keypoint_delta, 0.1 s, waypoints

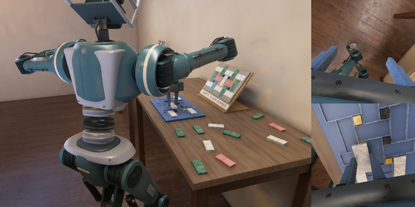R 80 432 1115, 0 100 0, 96 0 28, 29. L -420 333 1281, 0 100 0, 86 0 50, 110. Base. Camera 485, -1 36 93, 100 3 0

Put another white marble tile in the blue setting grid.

R467505541527500510473500494 L500500499501499501500500502 B501500501
